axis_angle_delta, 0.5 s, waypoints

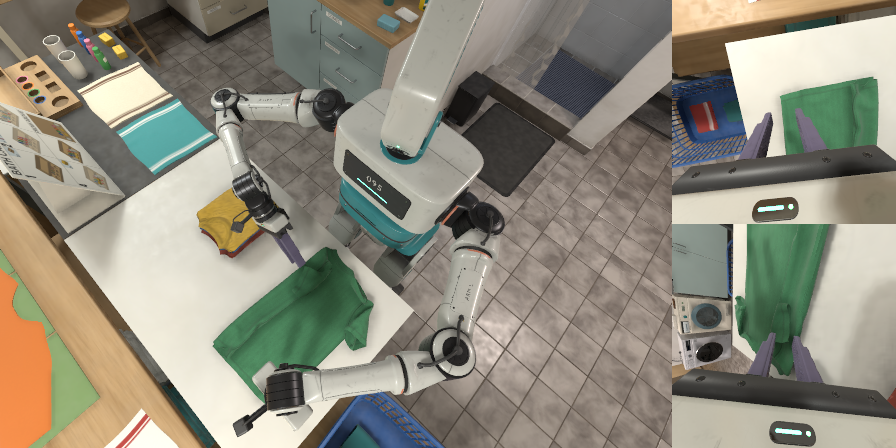R 357 -60 67, 1 67 -74, 1 -74 -67, 32. L 626 172 96, 14 -4 -99, -1 -100 4, 43. Base. Camera 553 207 980, -35 -26 -90, -70 71 7

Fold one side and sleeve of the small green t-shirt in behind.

right position: -0.5 1.0 -2.3; rotation: 0.80 0.58 -0.14 1.5
left position: 0.8 -0.1 -0.3; rotation: 0.15 -0.99 0.00 1.1
